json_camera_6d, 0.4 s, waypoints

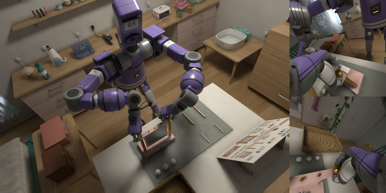R -28 211 944, 15 63 76, -18 77 -61, 31, tips 15 23 125, 24 70 126, 6 70 125, -10 42 57. L 136 124 986, 16 64 75, 98 -4 -18, 29, tips 14 -25 124, 24 -69 125, 6 -69 126, -10 -41 60. Base. Camera 1087, -15 -64 -75
{"right": {"position": [-0.028, 0.211, 0.944], "rotation": [0.971, 0.046, -0.236, -0.184, 0.773, -0.607], "gripper": 0.031, "thumb": [0.015, 0.023, 0.125], "index": [0.024, 0.070, 0.126], "middle": [0.006, 0.070, 0.125], "ring": [-0.010, 0.042, 0.057]}, "left": {"position": [0.136, 0.124, 0.986], "rotation": [0.085, -0.769, 0.634, 0.984, -0.037, -0.177], "gripper": 0.029, "thumb": [0.014, -0.025, 0.124], "index": [0.024, -0.069, 0.125], "middle": [0.006, -0.069, 0.126], "ring": [-0.010, -0.041, 0.060]}, "base": [0.000, 0.000, 0.000]}

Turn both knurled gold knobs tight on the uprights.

{"right": {"position": [-0.028, 0.211, 0.943], "rotation": [0.829, -0.500, 0.251, 0.538, 0.590, -0.602], "gripper": 0.032, "thumb": [0.015, 0.023, 0.125], "index": [0.024, 0.069, 0.126], "middle": [0.006, 0.070, 0.125], "ring": [-0.010, 0.040, 0.065]}, "left": {"position": [0.136, 0.123, 0.986], "rotation": [-0.625, -0.522, 0.580, 0.764, -0.560, 0.320], "gripper": 0.030, "thumb": [0.015, -0.024, 0.124], "index": [0.024, -0.069, 0.125], "middle": [0.007, -0.070, 0.126], "ring": [-0.010, -0.041, 0.065]}, "base": [0.000, 0.000, 0.000]}
